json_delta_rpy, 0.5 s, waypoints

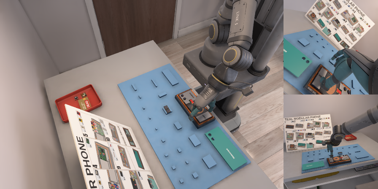R 371 281 884, 0 12 -99, 100 0 0, 42, tips 13 2 99, 12 78 100, 5 36 62. Base. Camera 684 509 1490, -23 -54 -81, -89 45 -4

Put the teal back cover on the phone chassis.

{"arm": {"position": {"x": -20.0, "y": 107.3, "z": -3.1}, "rotation": {"roll": 0.1, "pitch": 0.0, "yaw": 0.0}, "grip": 0.53, "thumb": {"thumb_x": 0.0, "thumb_y": -0.2, "thumb_z": 0.0}, "index": {"index_x": 0.1, "index_y": -0.6, "index_z": -0.4}, "middle": {"middle_x": -0.2, "middle_y": 0.1, "middle_z": -0.5}}, "base": {"forward": 0.1, "left": -0.1, "turn_left": 0.0}}
